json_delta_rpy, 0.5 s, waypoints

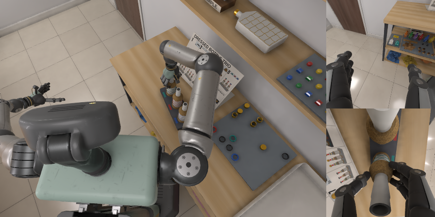R 630 -175 163, 0 -3 -100, -50 86 -3, 51, tips 0 -33 145, 23 27 146, 0 36 147, -23 27 146. L 565 577 92, 69 -46 -56, -58 -81 -6, 126, tips 0 76 145, 23 -74 146, 0 -73 147, -23 -74 147. Base. Camera -25 -183 1155, 43 5 -90, 5 -100 -3

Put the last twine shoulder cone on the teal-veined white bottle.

{"right": {"position": {"x": 0.2, "y": 0.1, "z": -1.3}, "rotation": {"roll": 0.8, "pitch": 0.0, "yaw": 0.2}, "grip": 0.57, "thumb": {"thumb_x": 0.0, "thumb_y": -10.2, "thumb_z": 0.0}, "index": {"index_x": 0.0, "index_y": 11.3, "index_z": 1.0}, "middle": {"middle_x": 0.0, "middle_y": 10.0, "middle_z": 0.0}, "ring": {"ring_x": 0.0, "ring_y": 10.9, "ring_z": 1.0}}, "left": {"position": {"x": 0.5, "y": -0.3, "z": -0.2}, "rotation": {"roll": -0.1, "pitch": -0.1, "yaw": 0.1}, "thumb": {"thumb_x": 0.0, "thumb_y": 0.0, "thumb_z": 0.2}, "index": {"index_x": 0.0, "index_y": 0.0, "index_z": 0.3}, "middle": {"middle_x": 0.0, "middle_y": 0.0, "middle_z": 0.2}, "ring": {"ring_x": 0.0, "ring_y": 0.3, "ring_z": 0.1}}}
